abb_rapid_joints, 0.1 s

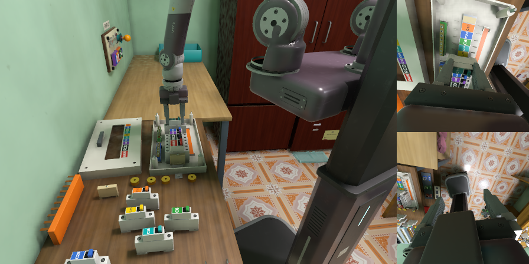R joints -8 12 1 119 0 48 8, 388 -144 370, 0 0 -100, 0 -100 0, 94. L joints 31 21 65 79 1 16 128, 337 351 97, -1 -1 -100, -35 -94 1, 44. Torso joints 827. Base. Camera -372 630 502, 75 -40 -52, -46 -89 2
T_ROB_R: MoveAbsJ [-7.7,12.5,1.3,118.6,0.0,47.7,7.7], vmax, fine, tool0;
T_ROB_R: g_MoveTo 94.0;
T_ROB_L: MoveAbsJ [30.5,21.1,65.2,78.6,1.0,15.6,128.3], vmax, fine, tool0;
T_ROB_L: g_MoveTo 44.1;
Set_torso [826.5];
Set_base [0.0,0.0,0.0];

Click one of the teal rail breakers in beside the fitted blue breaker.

T_ROB_R: MoveAbsJ [-7.7,12.5,1.2,118.5,0.0,47.7,7.7], vmax, fine, tool0;
T_ROB_L: MoveAbsJ [30.9,21.3,65.4,78.7,0.9,15.2,127.9], vmax, fine, tool0;
T_ROB_L: g_MoveTo 34.2;
